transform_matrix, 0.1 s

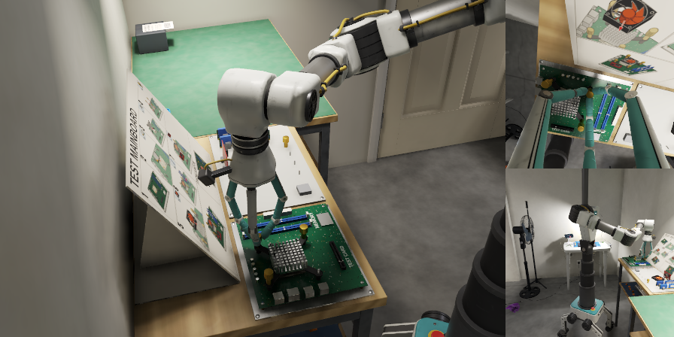R 472 227 56, 0 0 -100, 31 -95 0, 11, tips 0 -11 199, 10 6 199, -11 5 199. Camera 211 796 681, 33 -73 -60, -92 -38 -6
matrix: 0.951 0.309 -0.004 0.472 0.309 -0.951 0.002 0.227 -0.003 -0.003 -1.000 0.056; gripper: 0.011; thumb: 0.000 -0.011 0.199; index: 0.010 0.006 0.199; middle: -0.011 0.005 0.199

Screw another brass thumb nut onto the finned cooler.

matrix: 0.891 0.454 -0.005 0.472 0.454 -0.891 0.002 0.226 -0.004 -0.005 -1.000 0.056; gripper: 0.009; thumb: 0.000 -0.012 0.199; index: 0.011 0.006 0.199; middle: -0.012 0.005 0.199
